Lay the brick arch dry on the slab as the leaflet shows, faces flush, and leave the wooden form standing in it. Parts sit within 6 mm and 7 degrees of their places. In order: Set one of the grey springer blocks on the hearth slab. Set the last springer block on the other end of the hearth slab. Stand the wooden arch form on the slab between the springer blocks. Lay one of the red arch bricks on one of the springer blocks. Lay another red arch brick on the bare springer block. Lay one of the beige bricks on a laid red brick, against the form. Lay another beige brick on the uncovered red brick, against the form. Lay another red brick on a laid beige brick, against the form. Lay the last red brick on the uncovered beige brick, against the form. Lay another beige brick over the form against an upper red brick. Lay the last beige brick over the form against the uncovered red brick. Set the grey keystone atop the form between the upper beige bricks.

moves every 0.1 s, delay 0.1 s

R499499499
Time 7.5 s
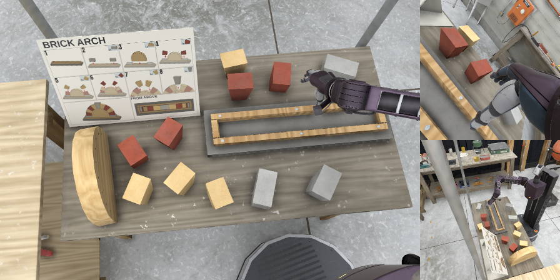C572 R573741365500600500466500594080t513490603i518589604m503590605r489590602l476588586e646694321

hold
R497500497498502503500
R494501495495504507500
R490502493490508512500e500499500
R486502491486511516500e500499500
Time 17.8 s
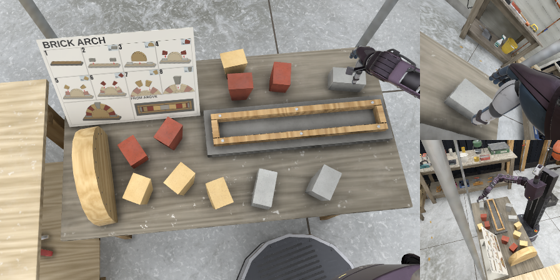C572 R611753393500600499509501600075t513496605i518583605m504584605r489584602l477583589e653695319

hold
R500507499
R500515499501500499500
R500521499
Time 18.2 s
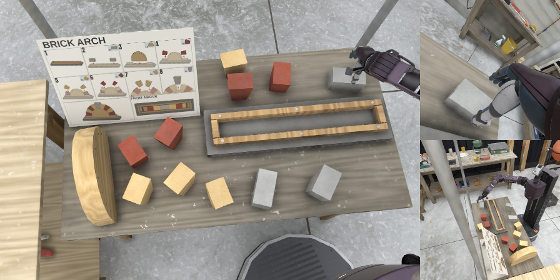C572 R611754393500600500509500600075t513495605i518583605m504584605r489584602l477583589e653696319

R499523499t500504500i500496500m500495500r500496500l500498501
R499522499t500511501i500495501m500497500
R499519499t500503500i500497500m500496500
R500516498t500514501i500493501m500496500
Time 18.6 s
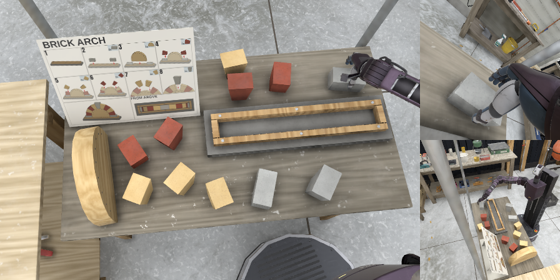C572 R611763393501600501509499600068t513500605i518580606m504581605r490581602l477581589e651701319

R500511499t500497499i500500499m500499500r500499500
R500506499t500510500i500496500m500497500
Rt500493499i500503499m500501500
hold
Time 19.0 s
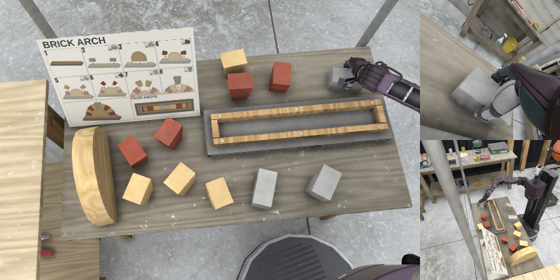C572 R611768393501600501509499600060t513504605i518577606m504578605r490580602l477581590e651704319

Rt500496499i500497500m500495500r500495500l500496502
Rt500498500m500495500
Rt500499500i500495500m500495500r500495500l500496502
Ri500496500m500495500r500495500l500497501
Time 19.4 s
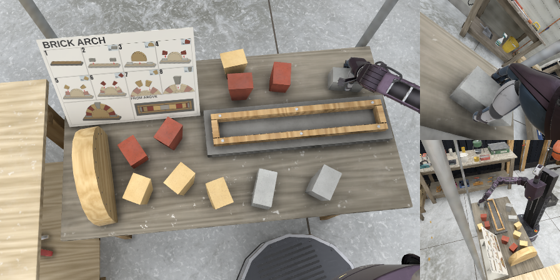C572 R611769393501600501509499600063t513500604i518576605m504576605r490577602l477579590e651704319

Ri500496500m500495500r500495500l500495501
Ri500496500m500495500r500495500l500495500
Ri500496500m500498500r500495500l500498499
Ri500496500m500501500r500495500l499504499
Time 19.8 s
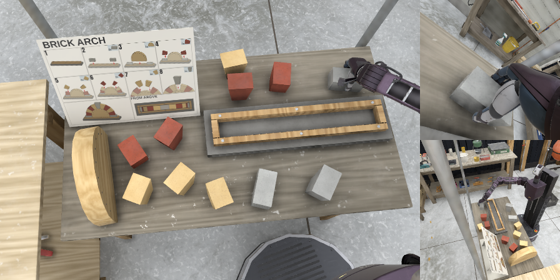C572 R612769393501600501509499600058t512499605i517570606m504570605r490570602l477571593e651704319

Ri500495500r500495500
Rt500505501i500498500m500498500r500499500
Rt501520500i500491499m500493499r500497500
Rt502536496i500483497m500489498r500495499l500499500
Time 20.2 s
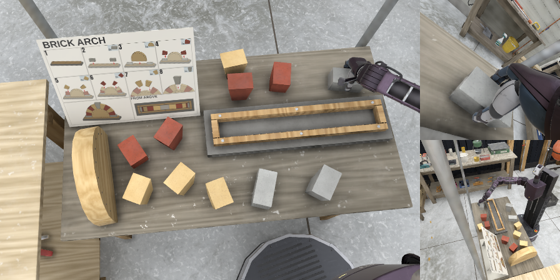C572 R612769393501600501509499600057t513499605i517568606m504570605r490567602l477574592e651704319

Rt503544490i500477494m500488497r500493499
Rt503542490i499477494m500488497l500498500
Rt503543488i499475493m500486496l500498500
hold
Rl500498500
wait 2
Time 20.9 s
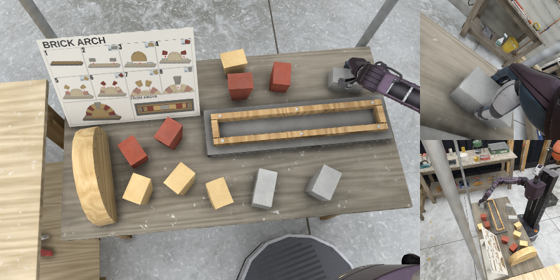C572 R611769393501600501509499600049t513506605i517567605m503567605r489567602l477571592e651704319

R499494499t503542489r501493499l500499500
R499489498
R499479498e503487500
R500470497
R500460490500497500500m500487497l500499500
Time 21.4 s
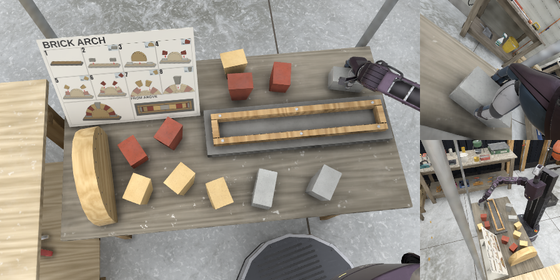C572 R611766393501600500509500600049t514505605i517567605m503567605r489567602l477570592e651702319

R501458481499494501500
R503460468500492501500
R505468457500491500500
R505477450500492500500
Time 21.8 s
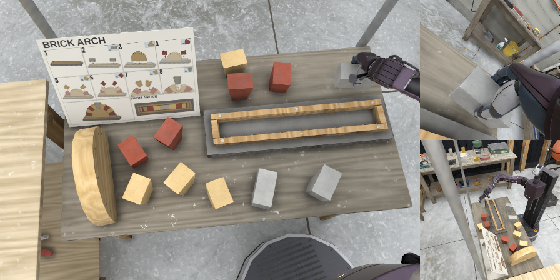C572 R612752387500600500503500600049t514505605i517567605m503567605r490567602l477569592e660695316

R505487449499493500500t501542489r500493499l500499500e533495478
R504496453499494500500e526498481
R503503460499495499500e521502484
R502508471e514503489
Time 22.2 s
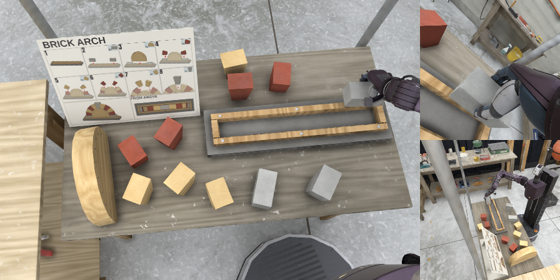C572 R614747368500600501493499600049t514505605i517567605m503567605r489566602l477568592e673692307

R502509480
R500505490t500542489r501493499l500499500
hold
hold
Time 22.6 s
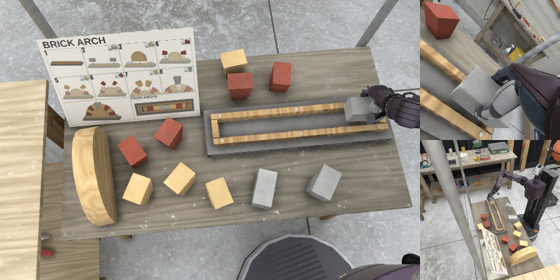C572 R615750359500600500491500600049t514505605i517567605m503567605r489566602l477568592e677694304

hold
R500500498500498499500
R501504498500496499500
R501508498t499542489l500499500
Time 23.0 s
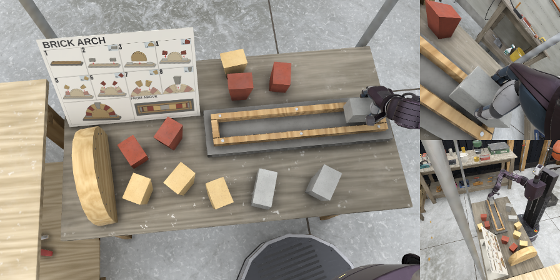C572 R615751359501600500489500599049t513505605i517567605m503567605r489566602l477567592e676694304

R501509498
R500509498
R500509499501500499500
R501508499
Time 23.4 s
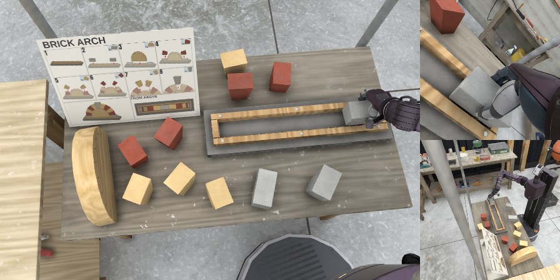C572 R616755359501600500487500599049t512505605i517567605m503567605r489567602l477567592e677696304

R501507499
R502504499
R502503499
R501502499500500500500
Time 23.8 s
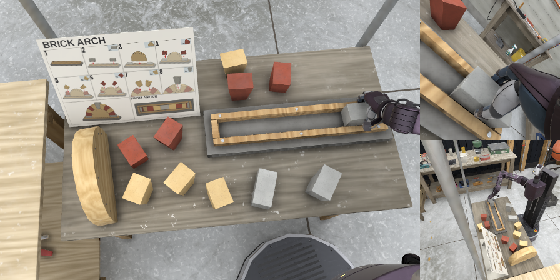C572 R616760359502600500487500599049t513505605i517567605m503567605r489567602l477567592e677697304

R500502498
R500501498
hold
hold
